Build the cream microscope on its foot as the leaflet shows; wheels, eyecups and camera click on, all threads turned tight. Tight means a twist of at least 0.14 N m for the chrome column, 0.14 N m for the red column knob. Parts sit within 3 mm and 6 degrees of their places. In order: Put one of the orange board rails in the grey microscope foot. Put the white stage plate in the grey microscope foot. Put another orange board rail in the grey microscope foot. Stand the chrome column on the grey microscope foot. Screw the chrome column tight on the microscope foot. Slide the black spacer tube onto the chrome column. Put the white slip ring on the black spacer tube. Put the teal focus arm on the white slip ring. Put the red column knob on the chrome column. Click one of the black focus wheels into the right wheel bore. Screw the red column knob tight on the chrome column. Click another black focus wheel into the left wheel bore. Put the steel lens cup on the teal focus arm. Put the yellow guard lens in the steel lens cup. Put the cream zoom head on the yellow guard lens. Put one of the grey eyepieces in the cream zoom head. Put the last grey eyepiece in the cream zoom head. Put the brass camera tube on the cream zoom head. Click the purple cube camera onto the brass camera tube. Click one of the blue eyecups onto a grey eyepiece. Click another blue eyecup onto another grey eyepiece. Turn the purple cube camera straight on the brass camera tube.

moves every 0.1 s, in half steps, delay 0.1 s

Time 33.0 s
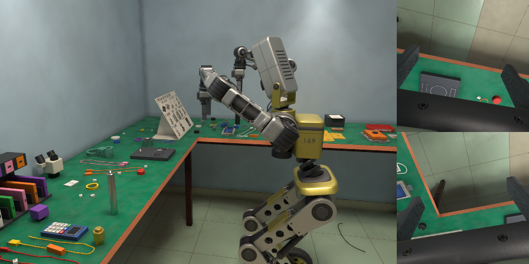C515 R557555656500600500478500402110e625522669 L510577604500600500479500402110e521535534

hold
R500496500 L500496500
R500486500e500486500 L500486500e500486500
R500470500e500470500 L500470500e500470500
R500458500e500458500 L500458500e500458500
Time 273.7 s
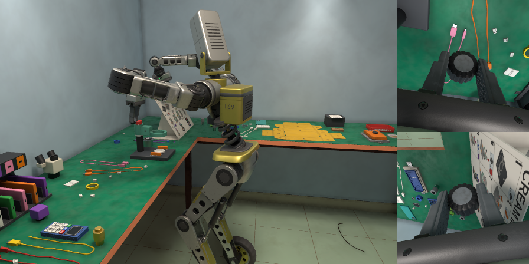C515 R453562707533594512406534497035e506512707 L422580594486599503466498406035e429526520

R483502446463440500500e487506495 L505516531516568484500
R481502445462440501500e487500490 L508516530520568486500
R483502446463442504500e488504493 L508516530523566488500
R483506449464442507500e489512498 L507516532526566492500
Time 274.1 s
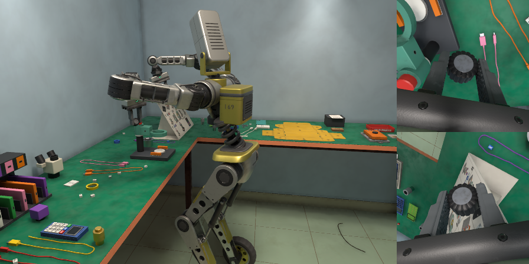C515 R449563696531595500418526449035e504513706 L424584600503598519426515435035e429532518

R485508450465440508500 L507516532528566495500
R486508453466440511500 L506516529532566497500
R485508454465440512500 L506514529535564499500
R485510454467440513500 L507514527535560499500
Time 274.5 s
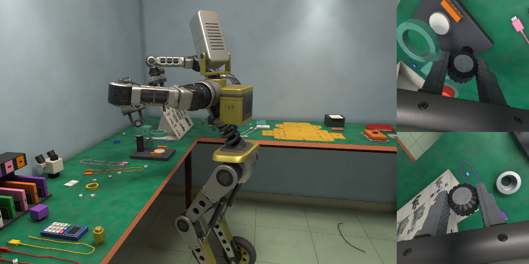C515 R446564685527596488449504414035e501518707 L425587607520592534406528482035e428538517

R484514452468440516500 L507514527531550502500
R484518452468440519500e487522502 L506516526526538503500
R483522449468442519500 L506524529515522502500
R483524449469442521500 L506528529
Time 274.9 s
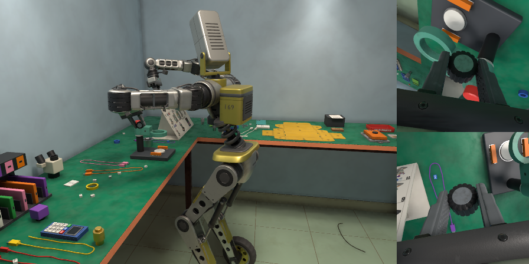C515 R443567675523594476492478403035e499523707 L426590613532584544405526519035e427543519

R484530452470442524500 L505520519
R485532454471442527500
R486536457472442528500e494536503 L500500500
R487538462473444531500e497534505
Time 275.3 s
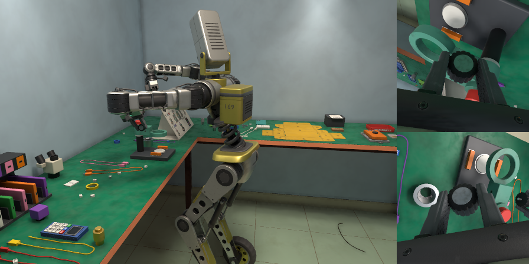C515 R439574664519592465538460417035e496532707 L427594616533583544406526521035e425544522

R489540463472444532500e493550505
R487540462474444533500
R487540462475446536500
R489540463476448537500
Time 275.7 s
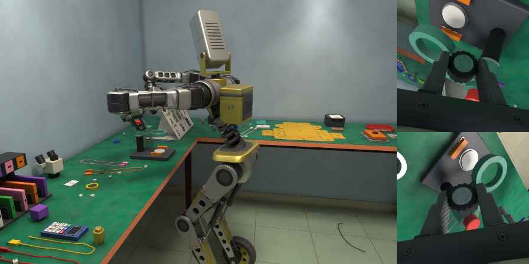C515 R437583656515588454577461449035e495543708 L427594616533583544406526521035e425544522

R490536469480458530500
R491532472487468523500
R491530472492482514500
R494530471
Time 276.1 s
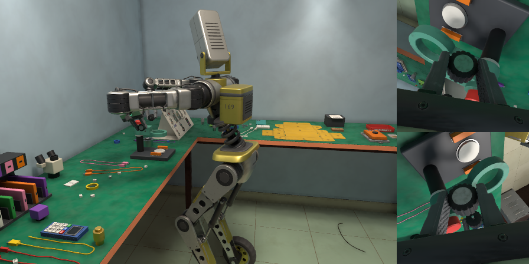C515 R434590649512584447594473478035e494550707 L427594616533583544406526521035e425544522

R495520481
hold
R500500500
hold
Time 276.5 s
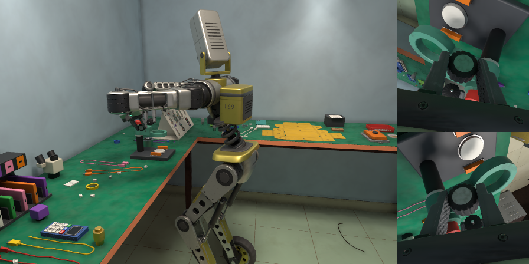C515 R434594646511583446594474480035e493552706 L427594616533583544406526521035e425544522

R500502500 L500504500
R499522497503498499500 L501522505
R498542492e493512492 L503540511500498500500
R496540486503498499500 L504538514
R496524484 L504524516
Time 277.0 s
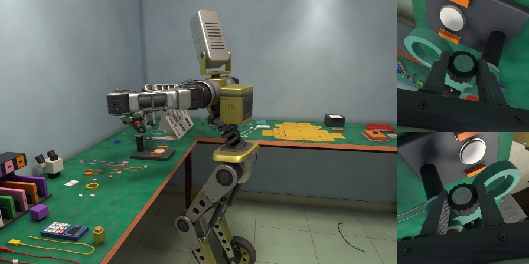C515 R433600645512584447594474480035e492554704 L428599618533583544406526520035e425546523

R497510482 L505510519
R496504484 L503502518
R497500485 L503500515
R497498485 L502500513e495492509
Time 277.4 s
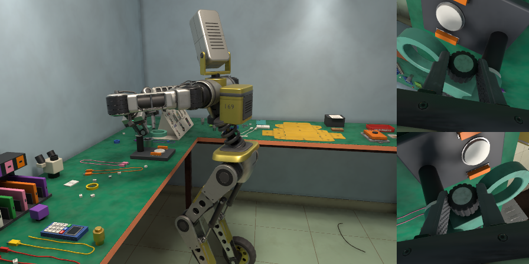C515 R433602641512585448595474480035e490554702 L428601621532584544406526520035e423547527

R499498490 L502500508
L501498503
hold
hold
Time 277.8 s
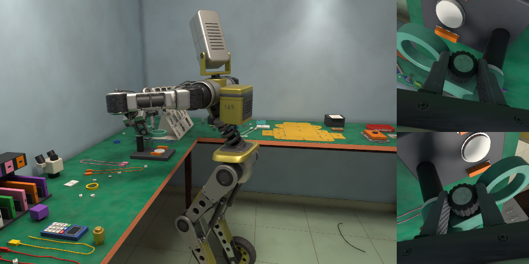C515 R432602639512585448595474480035e489555701 L429601623532584544406526520035e423546528

R500498493 L502500508502500501500
R497498485 L503500515
R497498477 L503500523
R496498470 L506498529
R495498465 L507500536
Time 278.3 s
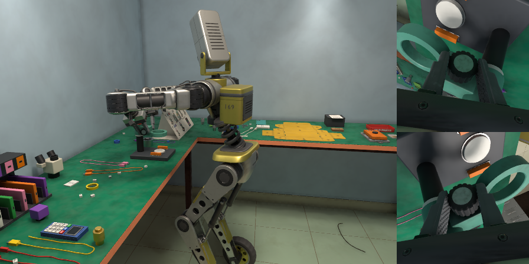C515 R432602639513585450594474479035e489554701 L429601623532584543406526520035e422546529

R493498457 L508500542
L508498542
hold
hold
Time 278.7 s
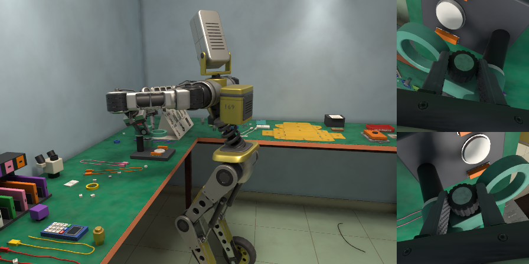C515 R432602639514586452594473479036e488554700 L429602623532586540406527519035e422545531

R496498467 L505498528
R498498480 L502498517
R500500493e508502507 L500498504
R502500504e508502509 L499498495
